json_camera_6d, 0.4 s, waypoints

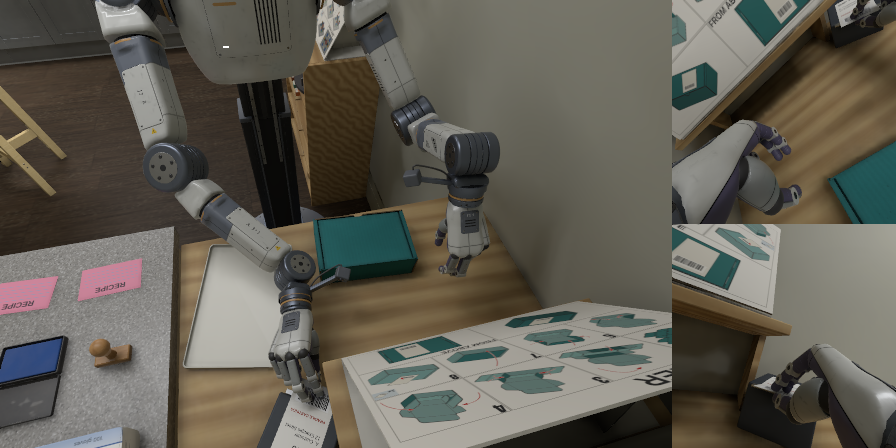R -36 287 614, 29 96 0, -22 7 -97, 1, tips 16 41 123, 24 52 126, 7 60 124, -10 40 62, -21 39 56. L 219 62 724, -4 44 90, -15 -89 43, 42, tips 15 -19 124, 24 -75 125, 6 -75 125, -10 -40 66, -22 -40 59. Base. Camera 747, 2 -59 -81
{"right": {"position": [-0.036, 0.287, 0.614], "rotation": [0.931, -0.286, -0.227, -0.217, 0.066, -0.974], "gripper": 0.001, "thumb": [0.016, 0.041, 0.123], "index": [0.024, 0.052, 0.126], "middle": [0.007, 0.060, 0.124], "ring": [-0.010, 0.040, 0.062], "little": [-0.021, 0.039, 0.056]}, "left": {"position": [0.219, 0.062, 0.724], "rotation": [-0.988, 0.117, -0.105, -0.151, -0.891, 0.428], "gripper": 0.042, "thumb": [0.015, -0.019, 0.124], "index": [0.024, -0.075, 0.125], "middle": [0.006, -0.075, 0.125], "ring": [-0.010, -0.040, 0.066], "little": [-0.022, -0.040, 0.059]}, "base": [0.000, 0.000, 0.000]}

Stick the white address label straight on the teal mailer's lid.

{"right": {"position": [-0.036, 0.282, 0.604], "rotation": [0.932, -0.284, -0.227, -0.215, 0.071, -0.974], "gripper": 0.000, "thumb": [0.016, 0.049, 0.120], "index": [0.021, 0.043, 0.122], "middle": [0.006, 0.056, 0.123], "ring": [-0.009, 0.041, 0.058], "little": [-0.021, 0.039, 0.053]}, "left": {"position": [0.219, 0.063, 0.724], "rotation": [-0.988, 0.116, -0.106, -0.151, -0.892, 0.427], "gripper": 0.042, "thumb": [0.015, -0.018, 0.124], "index": [0.024, -0.076, 0.125], "middle": [0.006, -0.075, 0.125], "ring": [-0.010, -0.040, 0.065], "little": [-0.021, -0.040, 0.059]}, "base": [0.000, 0.000, 0.000]}
